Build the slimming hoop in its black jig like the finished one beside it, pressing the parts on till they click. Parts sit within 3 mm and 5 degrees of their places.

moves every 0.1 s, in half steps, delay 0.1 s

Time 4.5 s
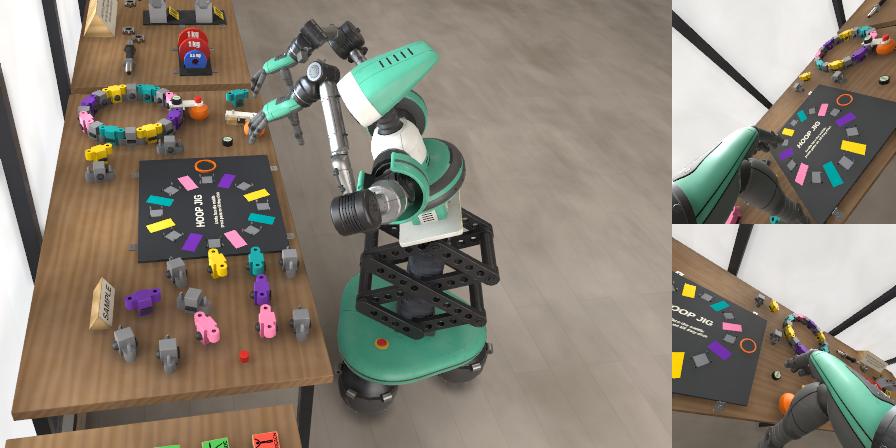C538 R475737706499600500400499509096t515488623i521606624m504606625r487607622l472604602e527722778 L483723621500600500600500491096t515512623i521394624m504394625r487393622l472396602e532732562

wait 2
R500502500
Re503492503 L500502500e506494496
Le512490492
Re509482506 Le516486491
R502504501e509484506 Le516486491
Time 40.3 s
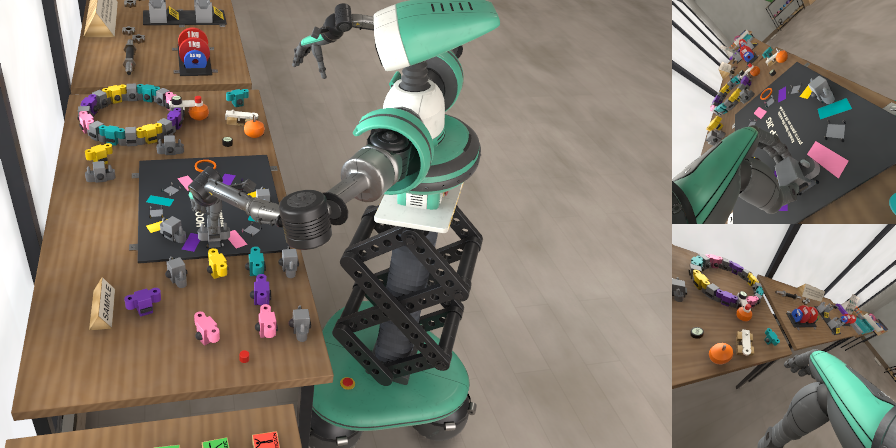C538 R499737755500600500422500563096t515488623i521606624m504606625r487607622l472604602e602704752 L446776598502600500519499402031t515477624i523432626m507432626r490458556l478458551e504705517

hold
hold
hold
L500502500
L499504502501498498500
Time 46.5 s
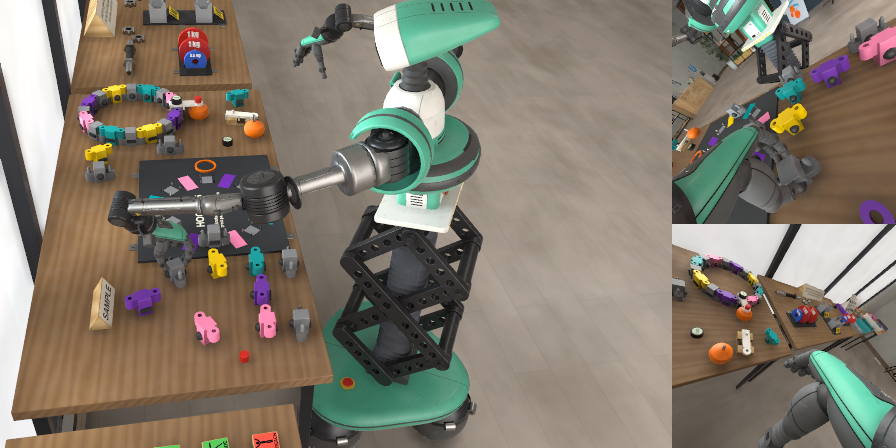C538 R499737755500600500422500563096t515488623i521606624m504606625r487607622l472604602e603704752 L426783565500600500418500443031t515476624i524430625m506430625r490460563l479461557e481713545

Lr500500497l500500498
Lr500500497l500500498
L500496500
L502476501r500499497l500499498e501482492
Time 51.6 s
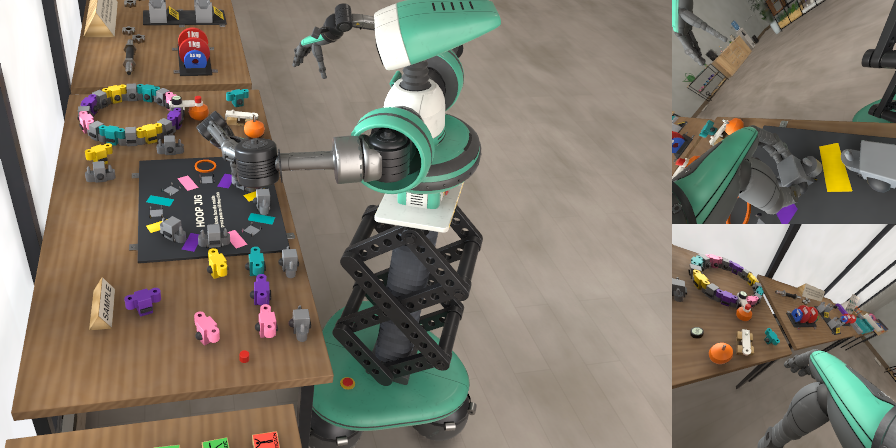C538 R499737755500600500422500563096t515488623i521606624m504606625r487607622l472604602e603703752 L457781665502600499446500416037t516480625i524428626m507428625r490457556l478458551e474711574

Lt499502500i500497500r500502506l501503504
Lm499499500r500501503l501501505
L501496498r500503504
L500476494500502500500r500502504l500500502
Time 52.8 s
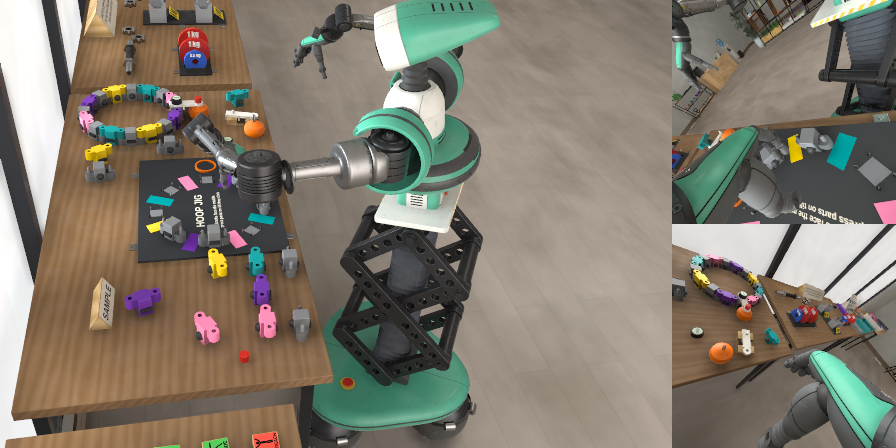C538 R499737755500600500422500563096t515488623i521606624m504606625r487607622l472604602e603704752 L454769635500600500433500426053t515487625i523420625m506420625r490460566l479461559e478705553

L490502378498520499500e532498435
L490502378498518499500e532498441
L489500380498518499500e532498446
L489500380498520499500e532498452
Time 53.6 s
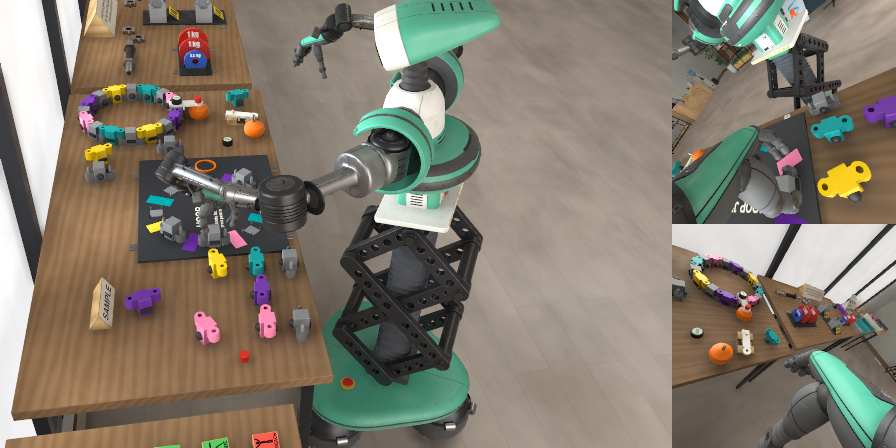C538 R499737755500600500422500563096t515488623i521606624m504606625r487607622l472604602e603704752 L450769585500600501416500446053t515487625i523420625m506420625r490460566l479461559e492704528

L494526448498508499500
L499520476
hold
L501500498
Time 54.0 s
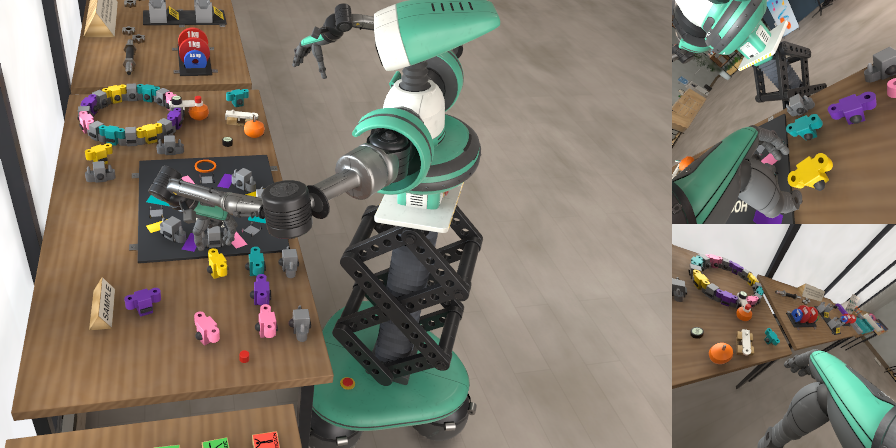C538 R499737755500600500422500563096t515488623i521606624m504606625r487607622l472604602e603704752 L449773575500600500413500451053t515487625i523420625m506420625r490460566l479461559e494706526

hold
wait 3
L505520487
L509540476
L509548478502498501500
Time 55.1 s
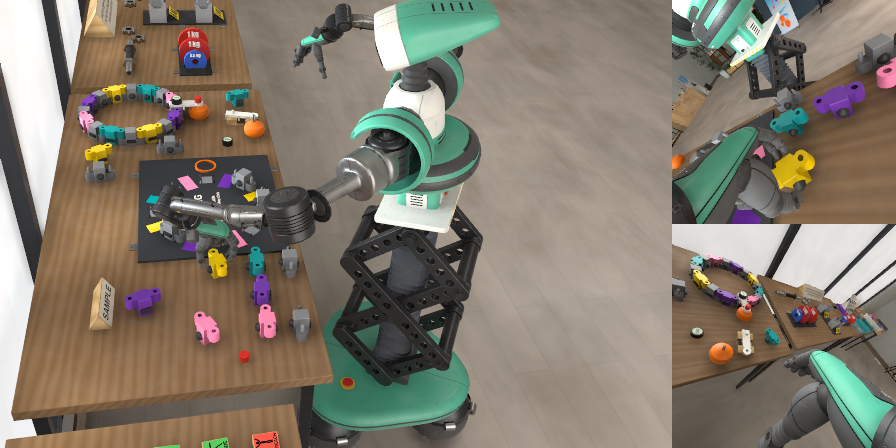C538 R499737755500600500422500563096t515488623i521606624m504606625r487607622l472604602e603704752 L451783571500600501413500450053t515487625i523420625m506420625r490460566l479461559e495708525

Lt500497500i500503500m500503500
Lt500491500i500508500m500508500
Lt500488500i500512500m500512500
Lt500488500i500512500m500512500
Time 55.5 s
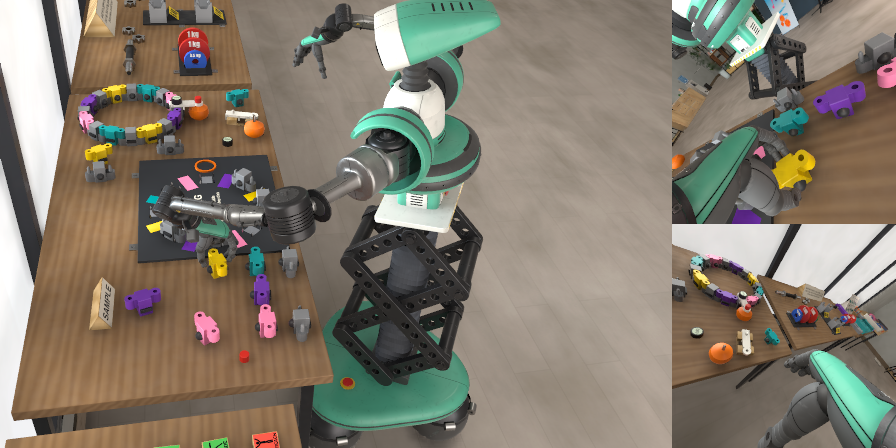C538 R499737755500600500422500563096t515488623i521606624m504606625r487607622l472604602e603704752 L451783571500600501413500450042t515482625i523425625m506425625r490460566l479461559e495708525

Lt500489500i500511500m500512500
Lt500496499i500501500m500501499
Lt501486496i499503498m500504497r500500498l500500498
Lt502477493i499507497m500507496r500500497
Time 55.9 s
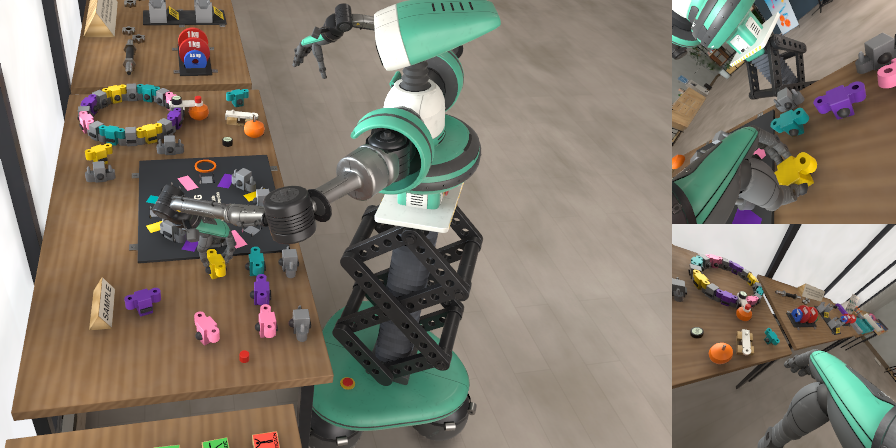C538 R499737755500600500422500563096t515488623i521606624m504606625r487607622l472604602e603704752 L451783572500600500413500450033t515478625i524431626m506431626r490460566l479461559e495708525

Lt502477493i499510497m499510496r500500497l501500497
Lt501477493i499513497m499513496r500500497
Lr500500497l501499498
Lr500500497l500500498
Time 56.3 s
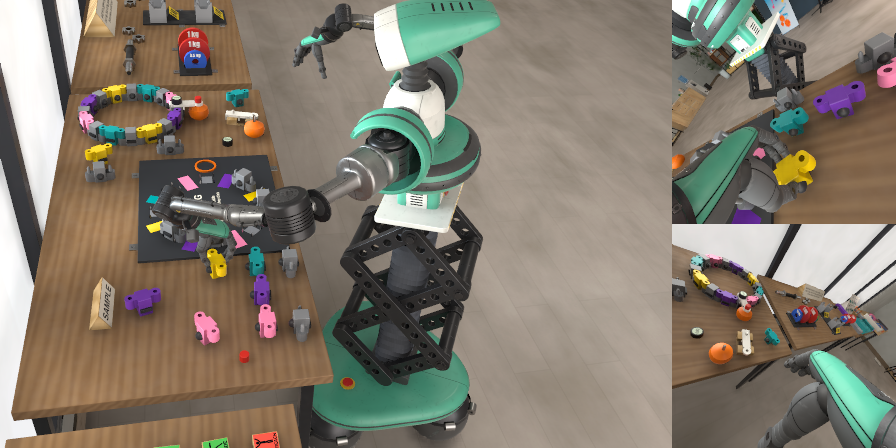C538 R499737755500600500422500563096t515488623i521606624m504606625r487607622l472604602e603704752 L451783572500600501413500450031t516476624i524430625m506430625r490460562l479461556e495708525

Lr500500497l500500498
L500496500
L500476500t502477493r500499497l500499498
L501450503e505480493
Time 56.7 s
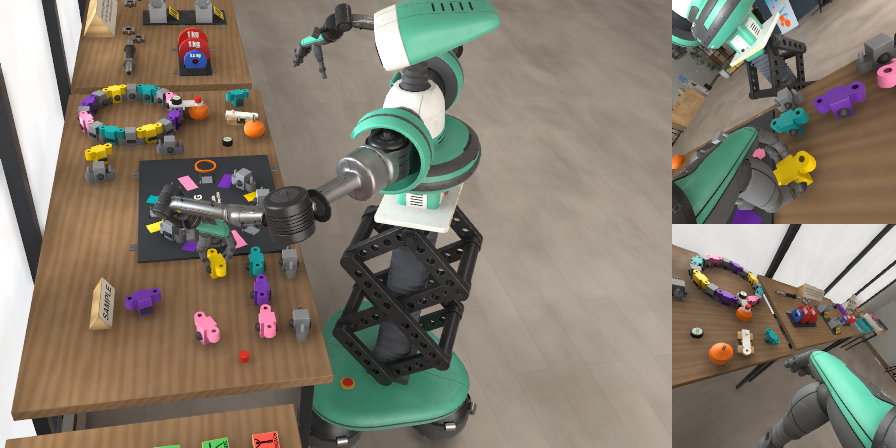C538 R499737755500600500422500563096t515488623i521606624m504606625r487607622l472604602e603704752 L451782572500600500413500450031t515476624i524431625m506431625r490460559l479460554e495708525

L505422519
L511410543r500499499l500499499
L517432578499498497500
L521464605
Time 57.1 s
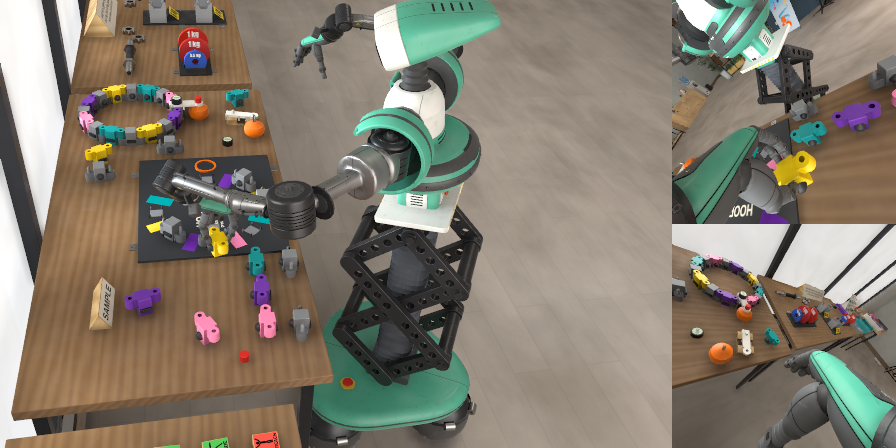C538 R499737755500600500422500563096t515488623i521606624m504606625r487607622l472604602e603704752 L452766578499600501413500450031t515476624i524431625m506431625r490459557l478459552e496704523

L524488619501498498500i498512497r499499499l500499499e466494538
L525496624e463494546
L525500624502496501500e460498553
L525500622e459502561
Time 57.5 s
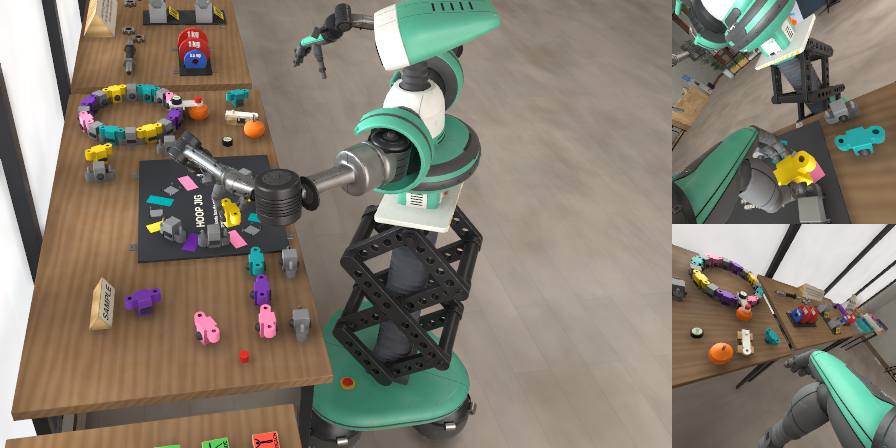C538 R499737755500600500422500563096t515488623i521606624m504606625r487607622l472604602e603704752 L457764603500600500414500449031t515476624i523431625m506431625r490458556l478458551e489703532

L525500622e458502569
L525500624502498501500e459502576
L525502624e464504580
L525500624502496501500e469504585
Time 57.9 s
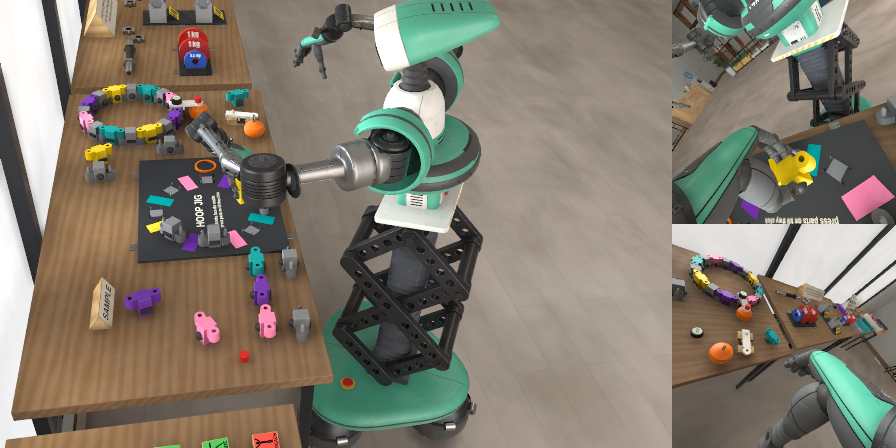C538 R499737755500600500422500563096t515488623i521606624m504606625r487607622l472604602e602704752 L462764629500600500415500447031t515476624i523431625m506431625r490458556l478458551e480703546

L524508619e476508589
L522520608e482512585
L515536572502498501500e491516561
L506548535e496522533
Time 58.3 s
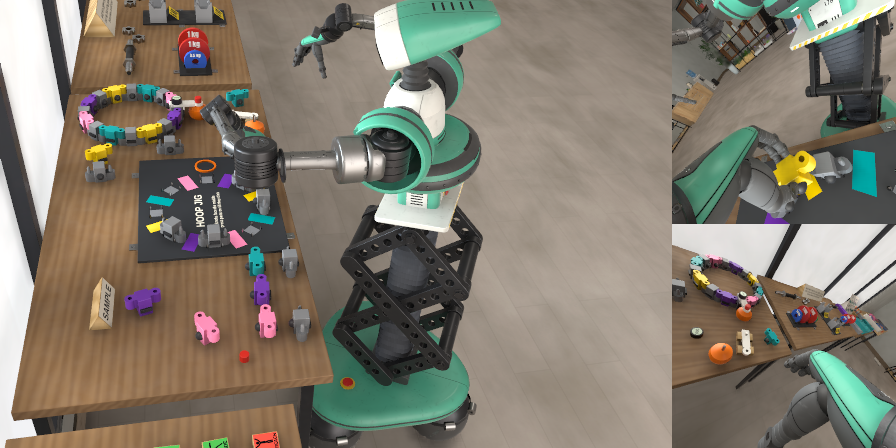C538 R499737755500600500422500563096t515488623i521606624m504606625r487607622l472604602e603703752 L467767652501600500416500446031t515476624i523431625m506431625r490458556l478458551e475704565

L498530510
L500514500
hold
hold
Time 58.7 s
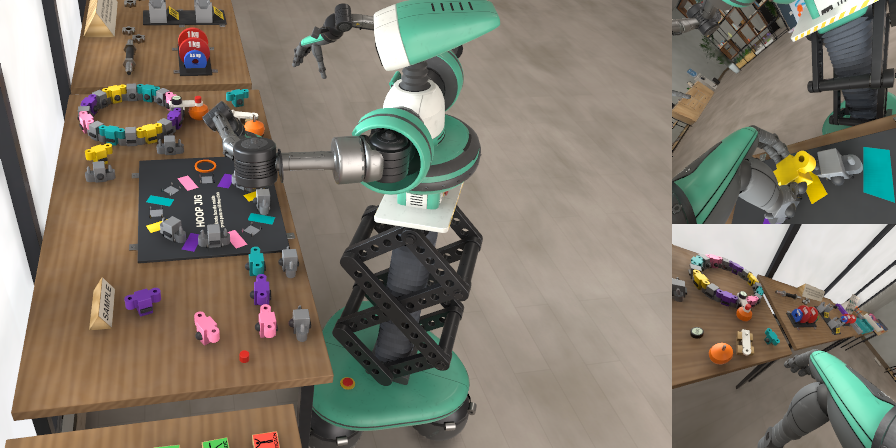C538 R499737755500600500422500563096t515488623i521606624m504606625r487607622l472604602e603704752 L467772655500600501416501446031t515476624i523431625m506431625r490458556l478458551e474707569

hold
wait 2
L500502500501500498500
L500504500501498498500
L500510500
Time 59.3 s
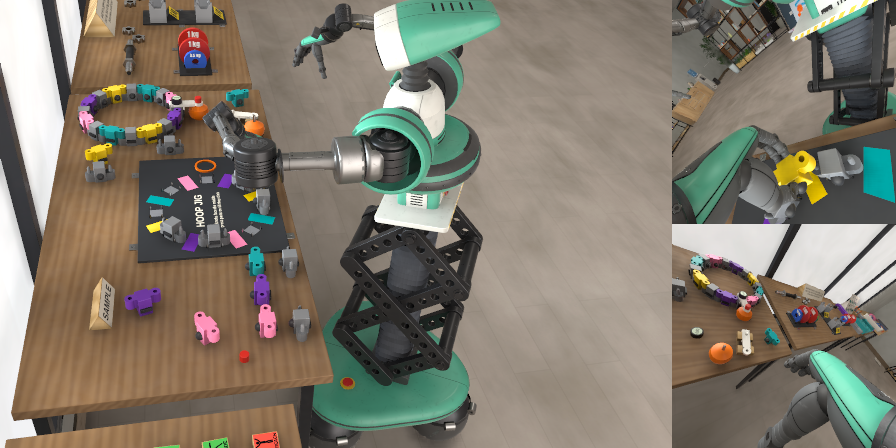C538 R499737755500600500422500563096t515488623i521606624m504606625r487607622l472604602e603704752 L467772655501600501416501446031t515476624i523431625m506431625r490458556l478458551e474708569

L500516500
L500520500
L501520498
L501512498
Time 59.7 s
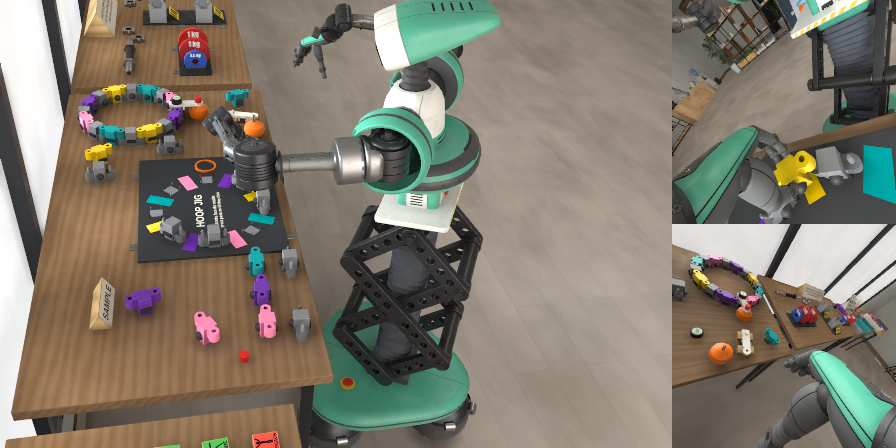C538 R499737755500600500422500563096t515488623i521606624m504606625r487607622l472604602e603704752 L467776655501600501417502445031t515476624i523431625m506431625r490458556l478458551e474709569

L500504500
hold
hold
L500508500t502473492i499514497m500514495r500499500
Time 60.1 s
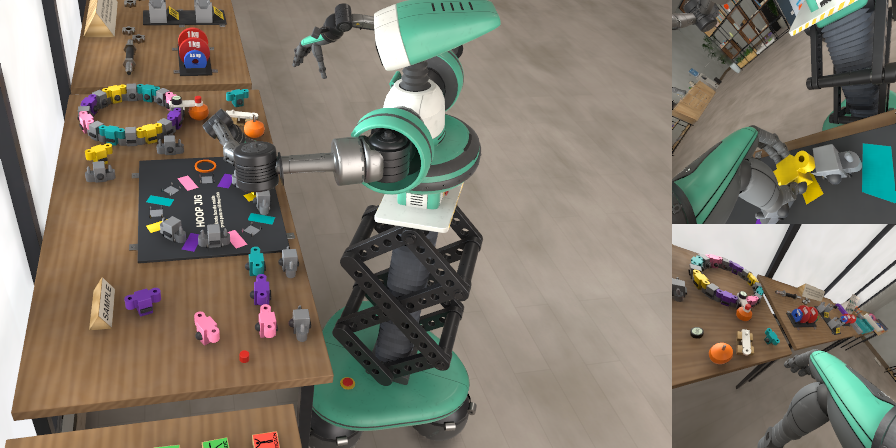C538 R499737755500600500422500563096t515488623i521606624m504606625r487607622l472604602e603704752 L468777655501600501417502445031t515476624i523431625m506431625r490458556l478458551e474710569

L500516500t503467488i498518495m500517493
L501520496t503466487m499518493
L504520495
L506520491
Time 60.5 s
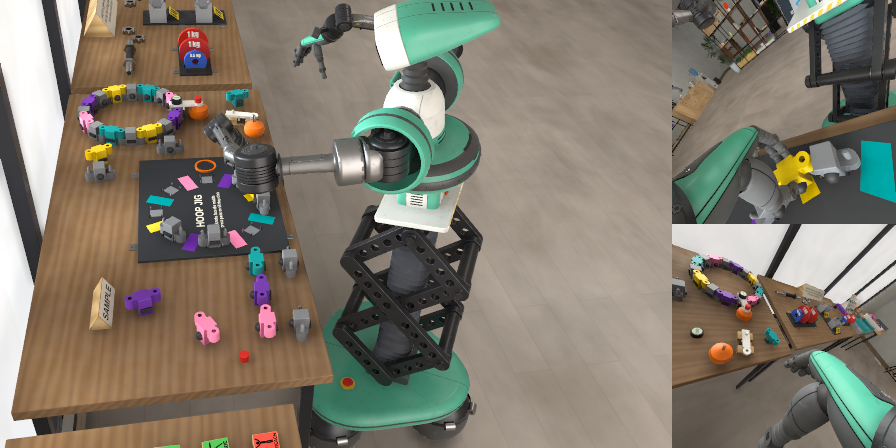C538 R499737755500600500422500563096t515488623i521606624m504606625r487607622l472604602e603704752 L468781655501600501417502445030t515476624i523431625m506431625r490457556l478458551e475712569

L507522488
L510530485
L511536483
L509538482
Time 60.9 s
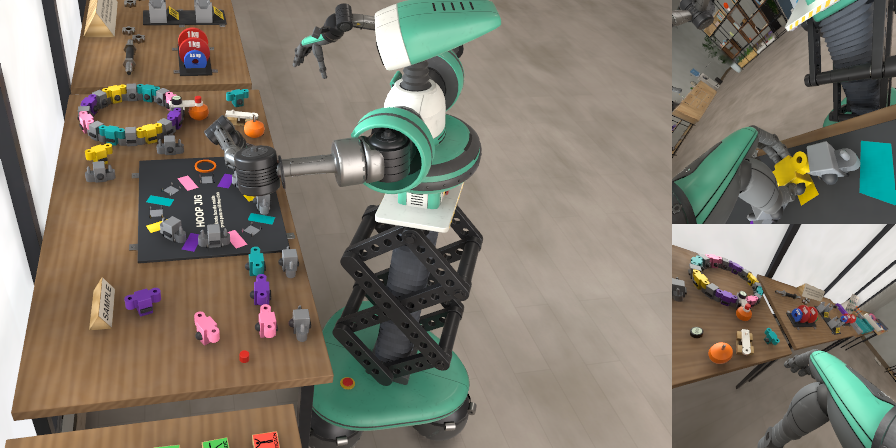C538 R500737755500600500423500563096t515488623i521606624m504606625r487607622l472604602e603704752 L468781654500600503417502444030t513476624i522432625m505431625r490457556l478458551e475713568

Le500508500
hold
hold
L505528487
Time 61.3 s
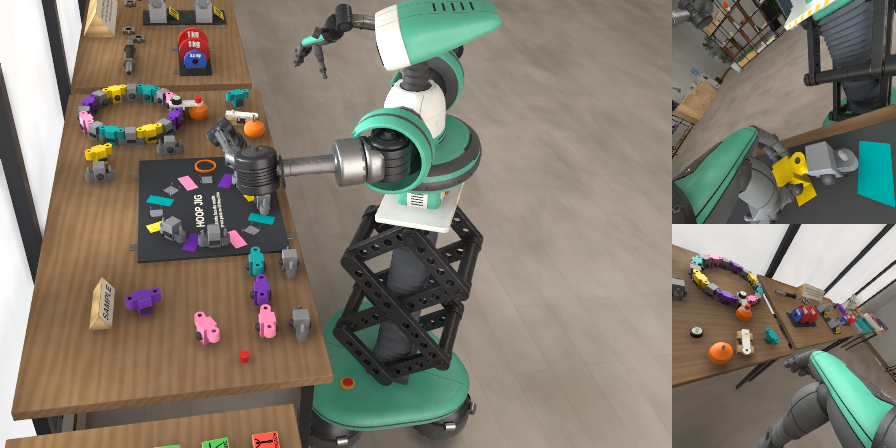C538 R500738755500600500422500563096t515488623i521606624m504606625r487607622l472604602e603704752 L469782654500600503417501444030t511476624i522432625m505432624r490457556l478458551e475712568

L503516493498500499500
L499502497500500500500t505473492i500513497m501513496
L499500497t501491498i500504499m500505499
L499502497t499500500i499500500m499500500
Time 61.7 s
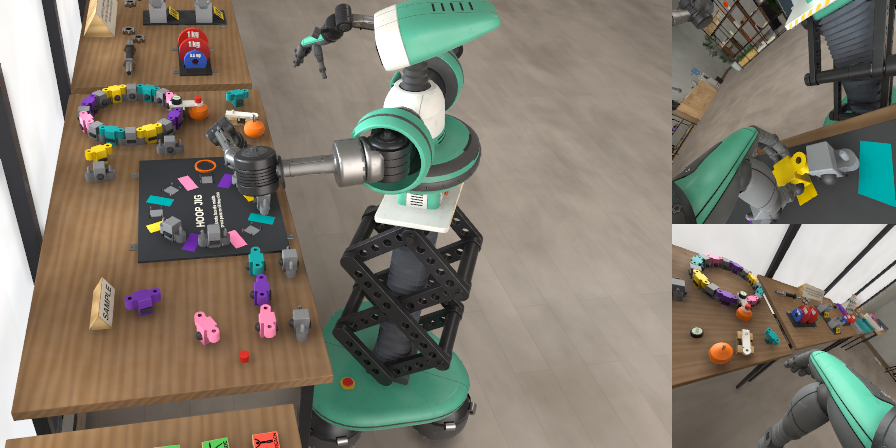C538 R499738755500600500422500563096t515488623i521606624m504606625r487607622l472604602e602704752 L468782654500600503417501444030t512476624i523431625m505431625r490457556l478458551e475712567

Lt499501500i499499500m499499500
Lt499502500i500499500
Lt500502500i500498500m500498500
Lt501506500i500495500m500495500r500501501l500501501
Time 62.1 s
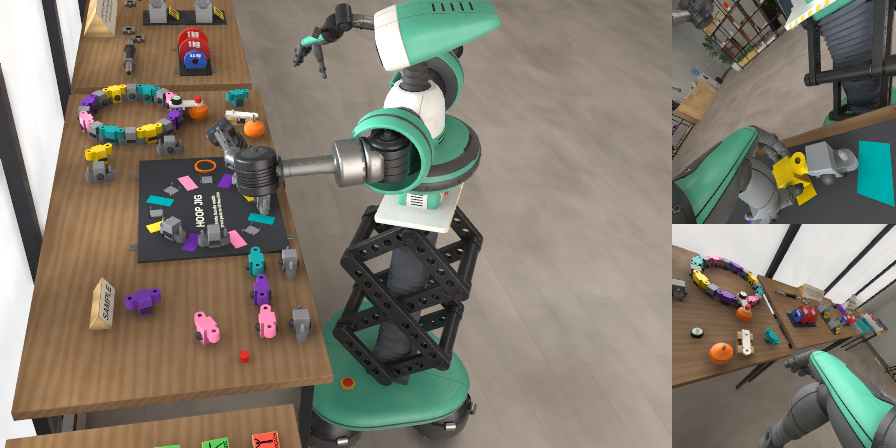C538 R499737755500600500422500563096t515488623i521606624m504606625r487607622l472604602e602704752 L468782654500600503417501444035t511479624i522429625m504429625r490457556l478458551e475712567

Lt502505500i501495500m501494500r500500503l501502505
Lt503502500m502497500r500501504l500501503
Lr500503504l501502505
L500494500m501500500r500502505l500500503
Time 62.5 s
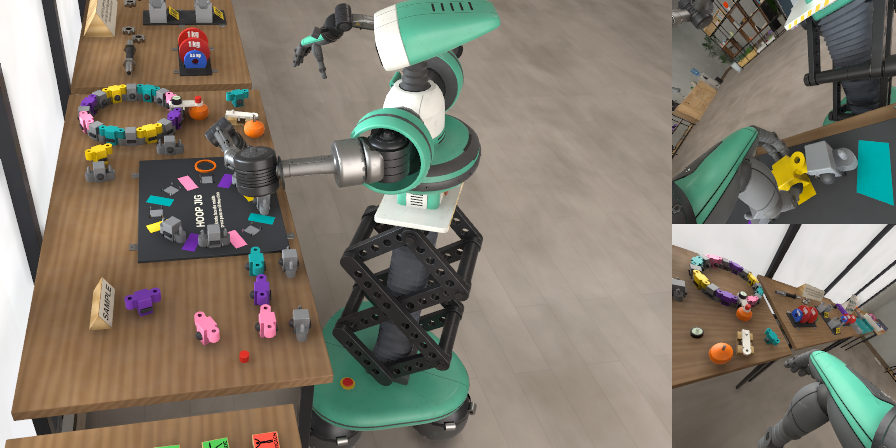C538 R499737755500600500422500563096t515488623i521606624m504606625r487607622l472604602e603704752 L468782654500600503417501444045t513483624i523424625m506424625r490458560l478459554e475712567

L500474496500498500500r500500504
L494450487500494500500t501503501i500497500m500497500r500499503l500500502
L480440458500486500500t501504501i500496500m500496500r500500502e507466449
L465442426500474500500t501503500e515466422
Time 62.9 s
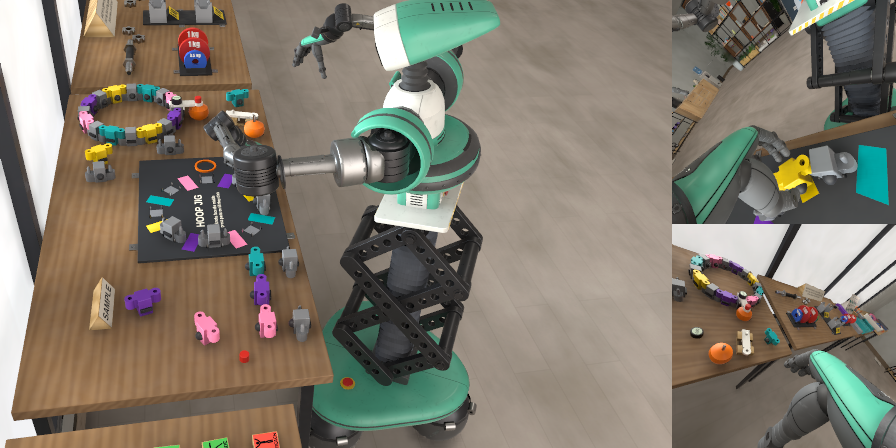C538 R499737755500600500422500563096t515488623i521606624m504606625r487607622l472604602e603704752 L467775652500600503419501442048t514485624i523422625m506422625r490459564l478460558e475710565

L453464402500466500500r500501501l501500501e526478405
L446488391501462498500r500500501e533490405
L445498388499462497500l501501501
L444500390498462499500
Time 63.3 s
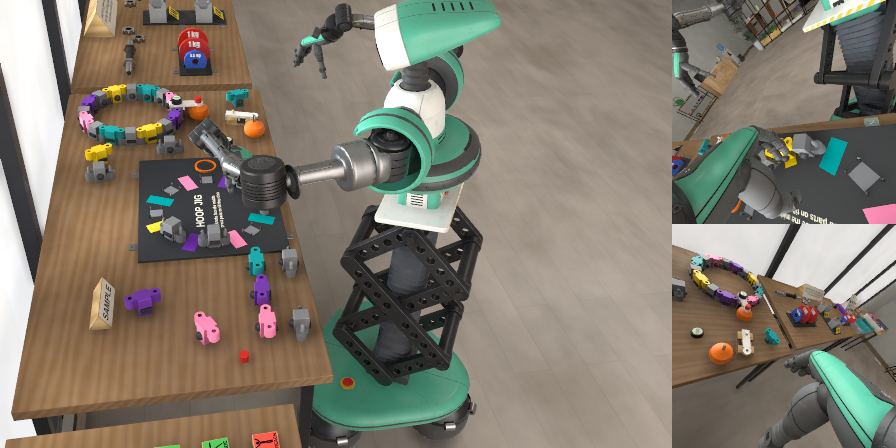C538 R499737755500600500422500563096t515488623i521606624m504606625r487607622l472604602e603704752 L457769631499600503436502423052t515486624i523420625m506420625r490460566l479460559e480705546

L446500391498462499500
L445500388498460499500e546494437
L445500388498460499500e545492445
L445498388500462500500e542496452
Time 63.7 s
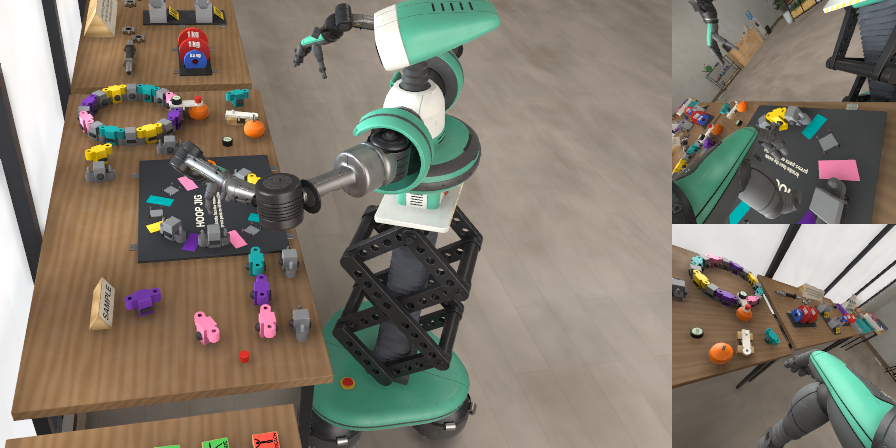C538 R499737755500600500422500563096t515488623i521606624m504606625r487607622l472604602e603704752 L445769608499600502461501408052t515486624i523420625m506420625r490460566l479461560e490705531

L447502389500462500500e537500461
L444500390498462499500
L444498390498460499500
L447500389498460499500
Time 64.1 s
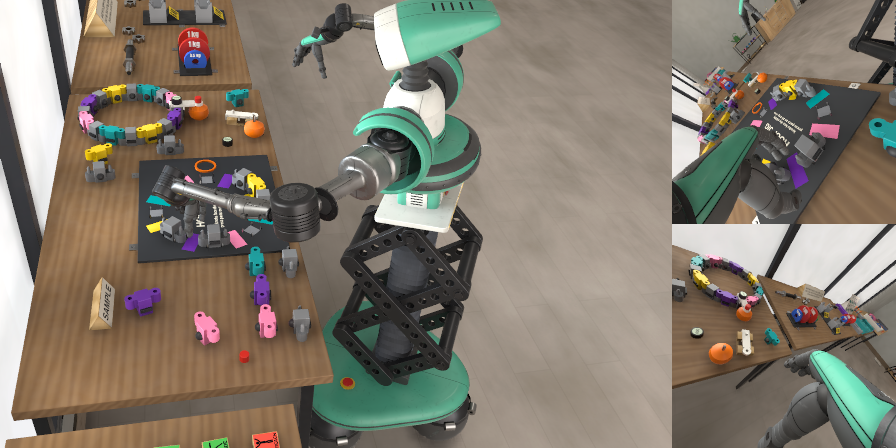C538 R499737755500600500422500563096t515488623i521606624m504606625r487607622l472604602e603704752 L434769584499600501488501401052t515486624i523420625m506420625r490460566l479461560e498704522

L445498388500462500500
L444498390500462500500
L446500391498460499500
L446500391498460499500
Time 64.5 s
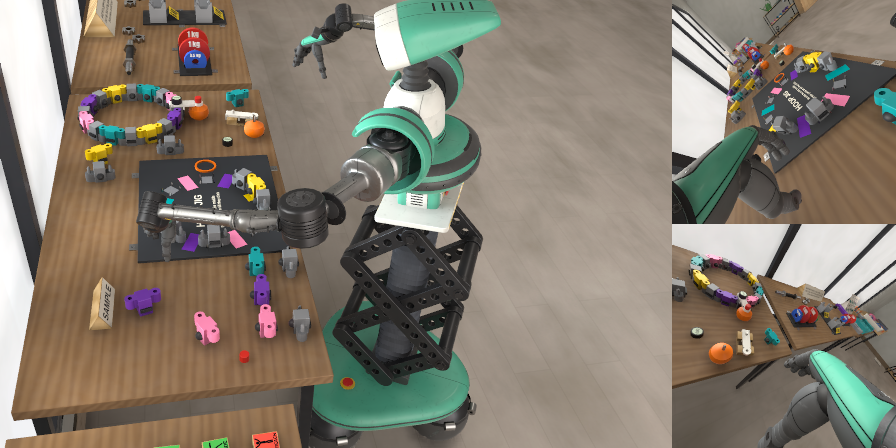C538 R499737755500600500422500563096t515488623i521606624m504606625r487607622l472604602e603704752 L422769560500600501517501401052t515486624i523420625m506420625r490460566l479461560e502705518

L446502391498462499500e487500510
L450504399499466502500e479498515
L461514424499474502500
L475524454499482502500
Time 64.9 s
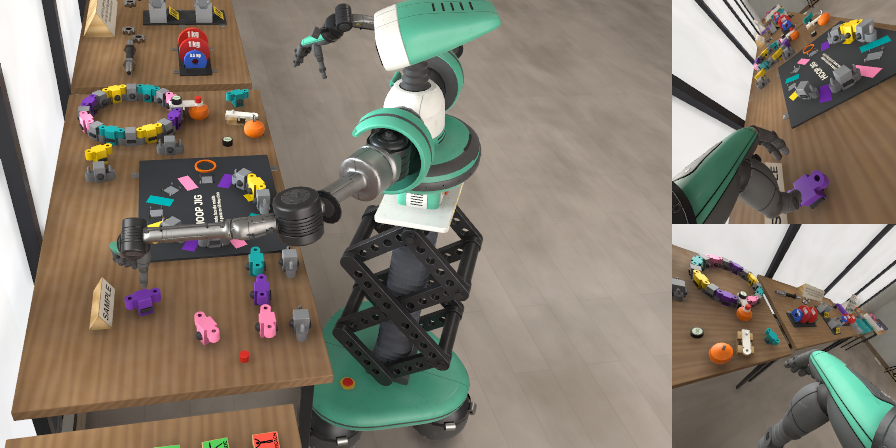C538 R499737755500600500422500563096t515488623i521606624m504606625r487607622l472604602e603704752 L411769538500600501542501409052t515486624i523420625m506420625r490460566l479461560e500705520

L487520478
hold
L500500500498500499500
hold
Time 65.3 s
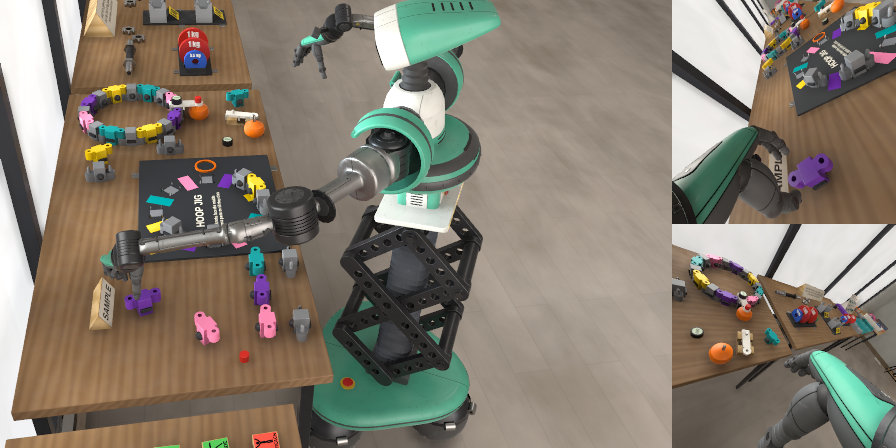C538 R499737755500600500422500563096t515488623i521606624m504606625r487607622l472604602e603704752 L409773534500600501547501412052t515486624i523420625m506420625r490460566l479461560e497707523

hold
hold
hold
L514522508
L525544512
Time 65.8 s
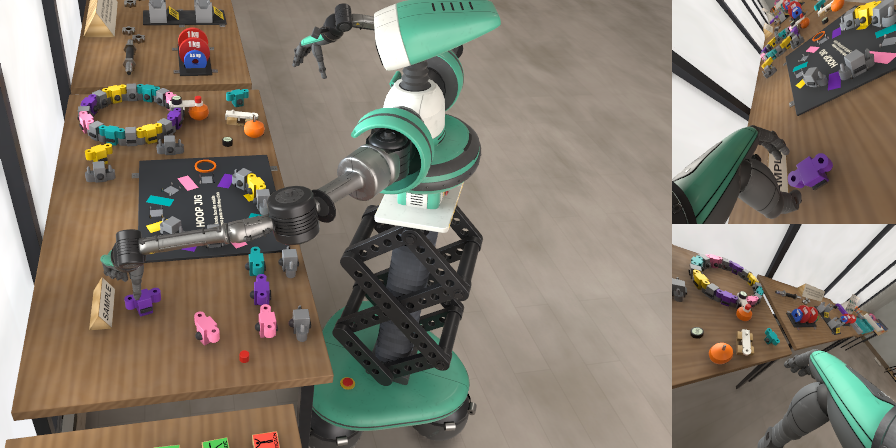C538 R499737755500600500422500563096t515488623i521606624m504606625r487607622l472604602e603704752 L409773534500600500548500412052t515486624i523420625m506420625r490460566l479461560e497707523

L522550509
L511542504
L503526503
L499510502
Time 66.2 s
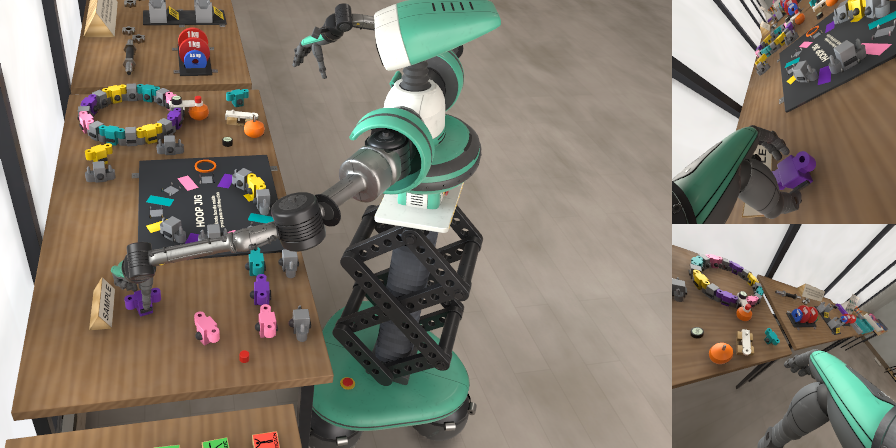C538 R499737755500600500422500563096t515488623i521606624m504606625r487607622l472604602e603704752 L413783536500600500547500412052t515486624i523420625m506420625r490460566l479461560e500709520

hold
Lt500497500i500503500m500503500
Lt500492500i500508500m500508500
Lt500488500i500512500m500512500
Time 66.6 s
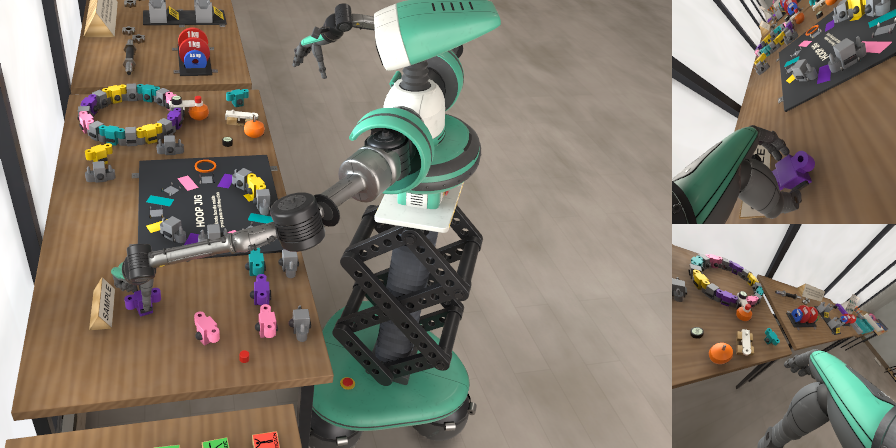C538 R499737755500600500422500563096t515488623i521606624m504606625r487607622l472604602e603704752 L413783536500600500547500412049t515485624i523422625m506422625r490460566l479461560e500709521

Lt500489500i500512500m500512500
Lt500490500i500513500m500512500
Lt500497499i500501499m500501499
Lt501486497i499503498m500503497r500500497l500500498
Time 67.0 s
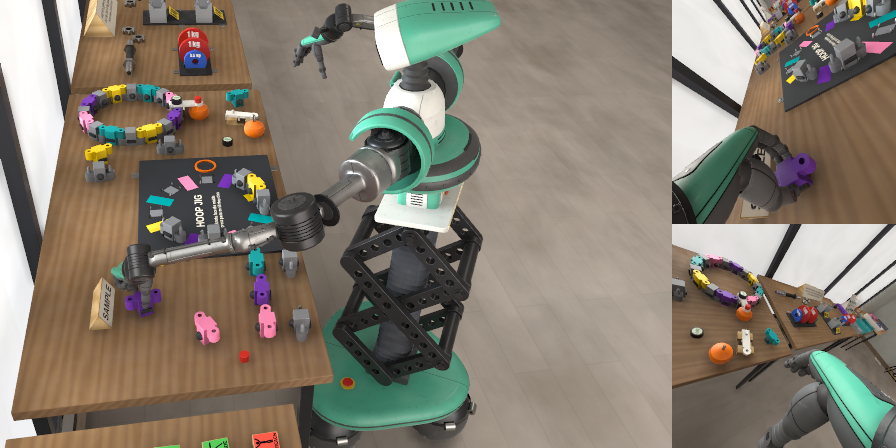C538 R499737755500600500422500563096t515488623i521606624m504606625r487607622l472604602e603704752 L413783536500600500547500412032t515479625i524433627m506432627r490460566l479461560e500709521

Lt502477493i499507496m499507495l501500497
Lt502478493i499510497m499509496r500500497
Lt502477494i499513497m499512496r500500497l501499497
Lt502478494r500500497
